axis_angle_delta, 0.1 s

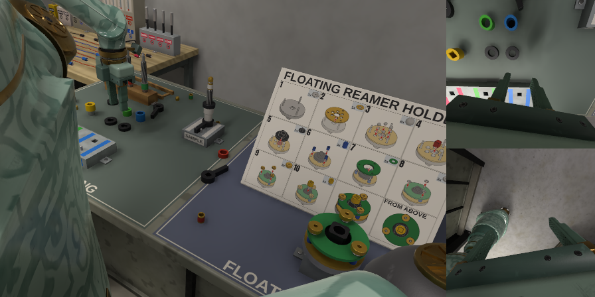R 320 -477 224, 0 0 -100, 0 -100 0, 110. L 129 592 108, 0 0 -100, 59 -81 0, 40. Base. Camera 221 -260 526, 21 81 -55, 98 -19 8

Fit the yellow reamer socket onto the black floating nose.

right position: 0.0 0.0 0.0; rotation: -0.92 0.40 0.01 0.1
left position: -3.1 4.1 -0.2; rotation: 0.05 0.05 1.00 9.5
